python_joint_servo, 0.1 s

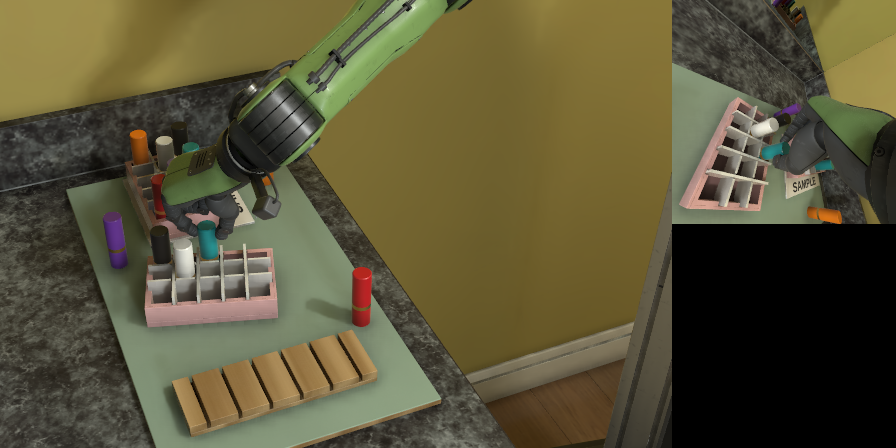R joints -8 42 84 -77 65, 329 -553 87, -30 -14 -94, 41 -91 0, 8, tips 15 31 124, 15 63 125, 6 44 67, -10 41 59. Torso joints 858. Base. Camera 1030 86 814, -66 -43 -61, -55 84 0
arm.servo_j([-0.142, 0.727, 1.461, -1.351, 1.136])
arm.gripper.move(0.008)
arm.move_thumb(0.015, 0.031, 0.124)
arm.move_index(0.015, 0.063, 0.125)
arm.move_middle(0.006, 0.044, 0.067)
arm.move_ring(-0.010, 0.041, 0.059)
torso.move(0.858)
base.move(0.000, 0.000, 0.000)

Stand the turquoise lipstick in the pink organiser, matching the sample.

arm.servo_j([-0.157, 0.729, 1.462, -1.319, 1.131])
arm.gripper.move(0.000)
arm.move_thumb(0.016, 0.036, 0.122)
arm.move_index(0.016, 0.058, 0.124)
arm.move_ring(-0.010, 0.041, 0.060)
